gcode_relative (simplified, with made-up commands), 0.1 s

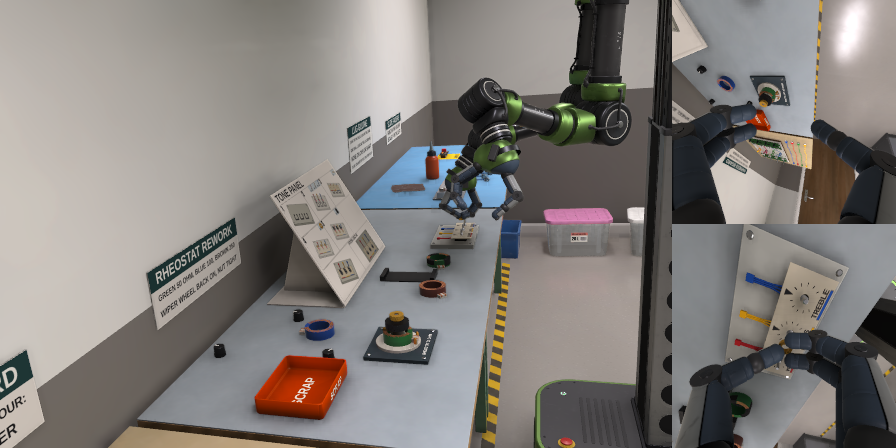R 446 36 62, 3 1 -100, -90 -43 -3, 0, tips 0 -9 129, 12 9 131, -12 7 130. L 345 558 229, 31 39 -87, -94 24 -23, 56, tips 0 37 134, 12 -36 136, -12 -36 136. Base. Camera 227 1777 572, 32 -91 -28, -95 -30 -9

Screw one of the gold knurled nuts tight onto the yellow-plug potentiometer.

T2 G91 G1 X0.0 Y0.0 Z0.0 A0.0 B0.0 C0.0 S55.1
